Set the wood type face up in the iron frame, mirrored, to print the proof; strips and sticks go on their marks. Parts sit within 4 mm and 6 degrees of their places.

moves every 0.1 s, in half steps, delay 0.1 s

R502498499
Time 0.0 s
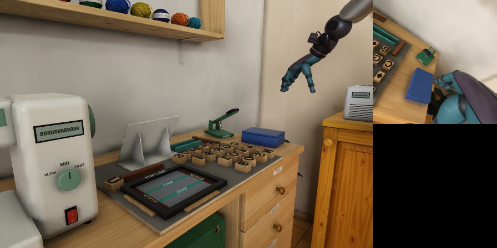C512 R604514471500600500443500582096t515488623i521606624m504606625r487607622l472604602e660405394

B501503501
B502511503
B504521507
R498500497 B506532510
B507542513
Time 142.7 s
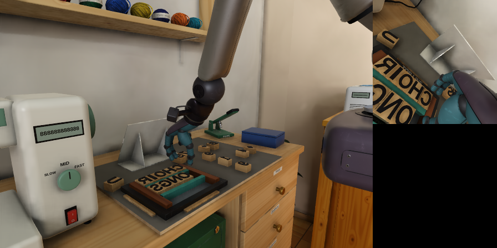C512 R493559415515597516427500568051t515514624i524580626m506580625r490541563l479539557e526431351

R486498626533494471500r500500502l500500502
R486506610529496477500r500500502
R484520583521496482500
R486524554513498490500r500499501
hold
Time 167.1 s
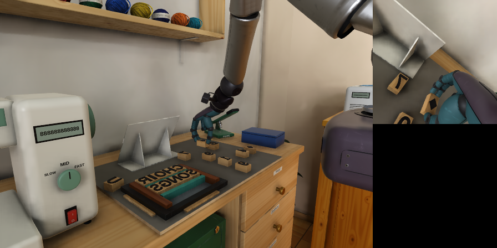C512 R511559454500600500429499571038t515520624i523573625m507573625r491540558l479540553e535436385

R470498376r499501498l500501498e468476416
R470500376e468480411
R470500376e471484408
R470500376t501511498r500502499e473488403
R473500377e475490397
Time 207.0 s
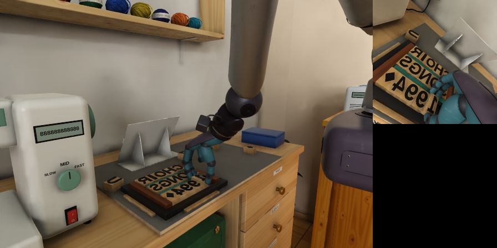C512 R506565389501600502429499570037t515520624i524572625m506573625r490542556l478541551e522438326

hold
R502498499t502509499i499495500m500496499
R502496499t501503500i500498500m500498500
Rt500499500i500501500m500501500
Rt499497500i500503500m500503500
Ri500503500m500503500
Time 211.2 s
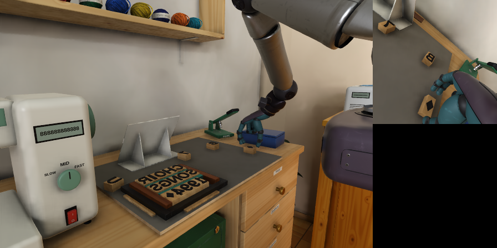C512 R559565462500600500430500571051t515514625i524580626m506580626r490540566l478539559e538451401

R503514501500498500500
hold
hold
hold
Rt500505500i500494500m500494500
hold
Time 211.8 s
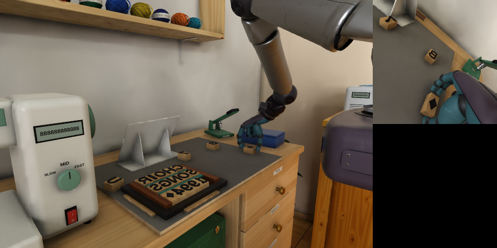C512 R559568462500600500429500570049t515515625i524579626m506579626r490540566l478539559e538452402

Rt500505500i500494500m500494500
Rt500504500i500493500m500494500
Rt500504500i500493500m500494500
R502500499t500502499i499498499m500499499
Rt501508499i499498499m500498499r500500499
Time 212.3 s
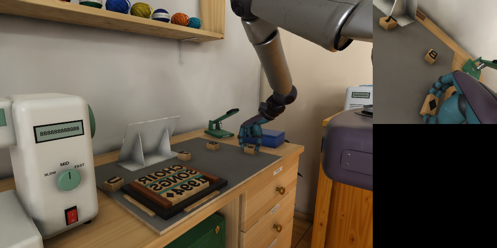C512 R559568462500600500429500571039t515517625i524571626m506572626r490540566l478539559e538452402

Rt501513498i499496499m500497498r500500497l501500497
R501486497t501513498i500494499m500495498
R498460494t501513498i499493499m500494499r500500497
R485446476m500494499r500500497l501501498
R464448446l501501498
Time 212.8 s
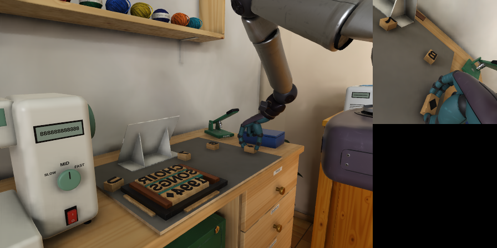C512 R559564462500600500429500571038t515519624i524572626m506572626r491540562l479539556e538448400

R445466417m500494498r500500497l500500498e469450424
R431482399l500500498e461458414
R426494393r499500497l500500498e462464412
R424498389e465466408
R426500388e471470406
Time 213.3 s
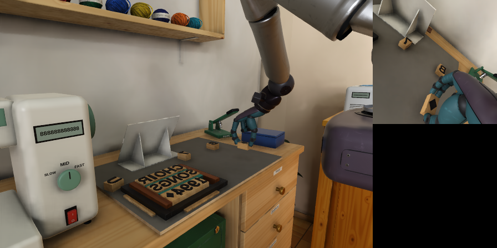C512 R545559443500600500429500571037t515519624i523572626m506572625r490540558l479540553e531439382

R426498388r500501498l500501499e473472403
R427498390e478474398
R426500388e481476395
R426500388r500502499l500501499e486480391
R427500390e490482387
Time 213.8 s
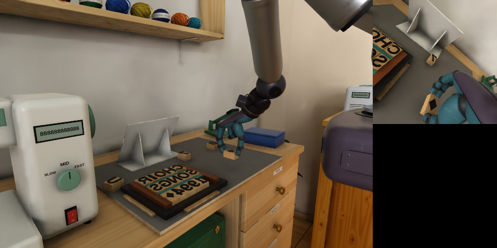C512 R529559419500600500429500571037t515519624i523572626m506572625r490541556l478541551e526433359

R427498392e497486386
R429500396e505488389
R437500409e506494402
R451504427e504502424
R471506452e500506450
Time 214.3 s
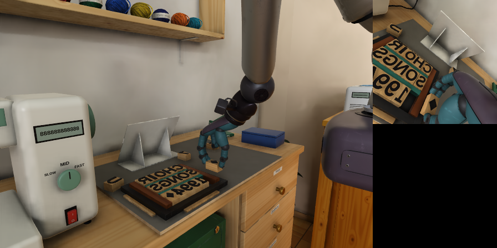C512 R513559397500600500429500571037t515519624i523572626m506572625r490543556l478542551e526431337

R485504476e500506474
hold
hold
hold
hold
hold
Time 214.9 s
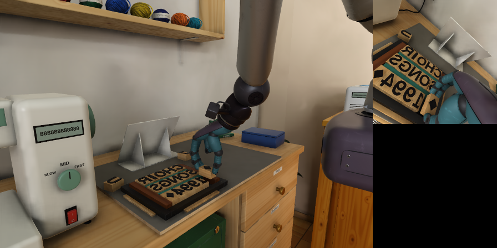C512 R510559393500600500429500570037t515519624i523572626m506572625r490543556l478542551e526431333

R503498501
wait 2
R503502501
R501504502500498500500
R501508502
R503510501
R503510501
hold
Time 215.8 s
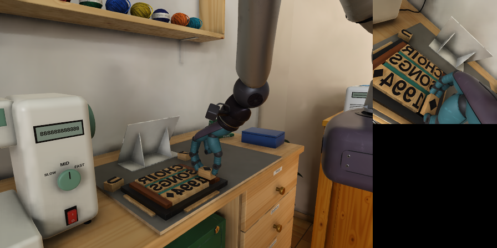C512 R510561393500600500428500570037t515519624i523572626m506572625r490543556l478542551e524433334

R502502499t500512498i500493499
R501500497
hold
hold
R502504499
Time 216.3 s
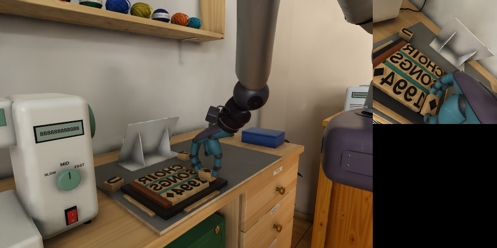C512 R510562393500600500428500570037t514519624i524571626m506572625r490543556l478542551e524434334

R503506501
R503508501
hold
R501504502
R499502503
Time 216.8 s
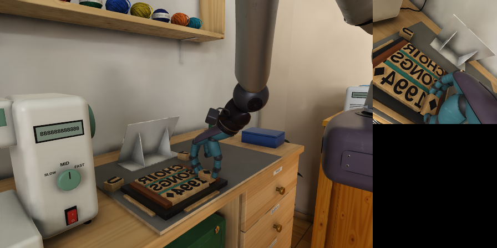C512 R510563393500600500428500570037t515519624i524571626m506572625r490543556l478542551e522435334

R499502503
R501502502
R501504502
R503508501
hold
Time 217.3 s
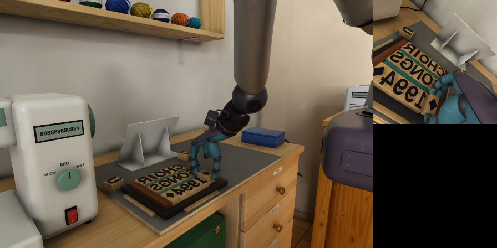C512 R510564393501600500428500570037t515519624i524571626m506572625r490543556l478542551e521436334

hold
hold
hold
Rt500506499i500497499m500497499
R502496499t500499500i500499500m500499500
Rt500498500i500502500m500502500
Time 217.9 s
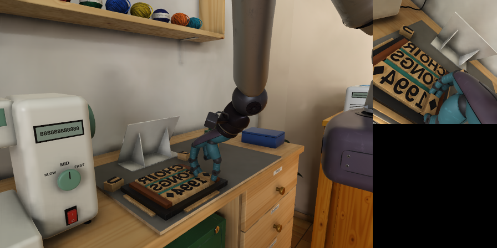C512 R510565394500600500428500570038t514518624i524572626m506572625r490543556l478542551e521437334

Rt500496500i500505500m500504500
Rm500504500
Rt500499500i500505500m500503500r500499502l500499501
Rt500501500i499502500r500499504l500499504
R503500501r500499503l500499503
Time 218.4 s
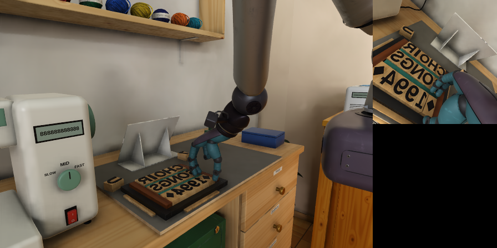C512 R510564393500600500428500570047t514515624i524576626m507576625r490542557l478541551e521436334

R503488501t501498500i500505500m500504500r500497504l501499505
R503464503i500506500r500498504l501499504
R509438507500496500500r500498503l501499504
R519418514500490500500i500500499r500500502e587414526
R533412525500480500500r500500502l500500502e603410547
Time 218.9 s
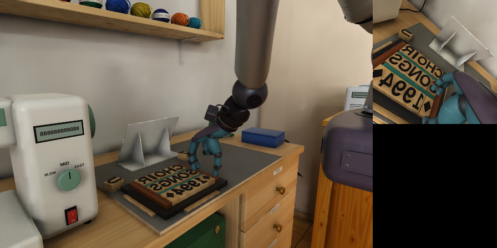C512 R510558394501600500428500569053t515513624i524582626m507580626r490539563l479539558e530427336

R548416540500470500500i500499500e611416570
R558424549499462503500r500501501l500500501e613428580
R564432553499458503500r500501501
R564436553500458500500
R564436553500458500500
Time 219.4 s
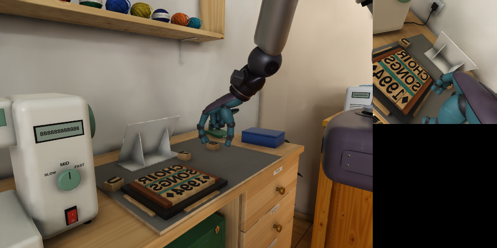C512 R520541403499600500413499550052t515513624i524581625m507581626r490540565l479539560e553412351

R563442549500460500500
R555452542499466498500r500500501
R540466528499476498500
R523482514499486498500
hold
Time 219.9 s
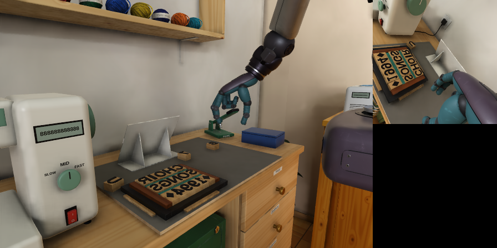C512 R531530413500600500403500526052t515513624i524581625m507581626r490540566l479539560e561409355

hold
hold
hold
hold
hold
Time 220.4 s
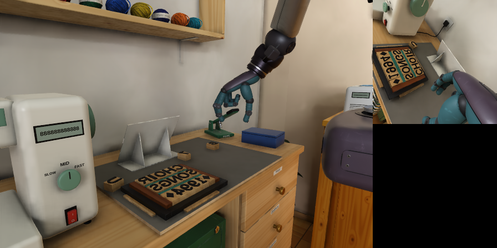C512 R532530413500600500403500525052t515513624i524581625m507581626r490540566l479539560e561409355

hold
hold
R502500499
hold
hold
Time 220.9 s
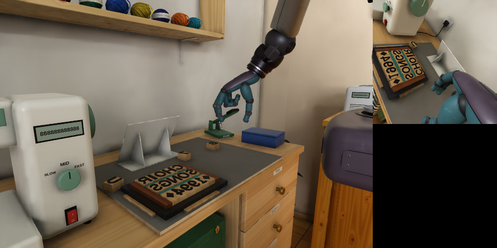C512 R532530413500600500403500525052t515513624i524581625m507581626r490540566l479539560e561409355

done
